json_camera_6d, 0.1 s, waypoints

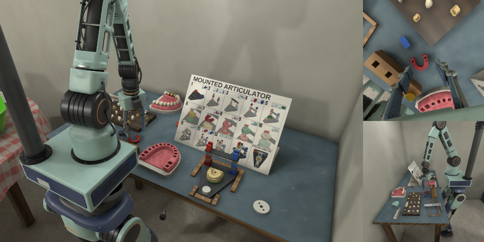R -199 36 1170, 0 83 56, 83 -31 47, 62. Base. Camera 1586, 1 -83 -56
{"arm": {"position": [-0.199, 0.036, 1.170], "rotation": [-0.564, -0.462, 0.685, 0.826, -0.312, 0.469], "gripper": 0.062}, "base": [0.000, 0.000, 0.000]}

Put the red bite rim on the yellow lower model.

{"arm": {"position": [-0.212, 0.036, 1.178], "rotation": [-0.599, -0.454, 0.659, 0.801, -0.329, 0.500], "gripper": 0.062}, "base": [0.000, 0.000, 0.000]}
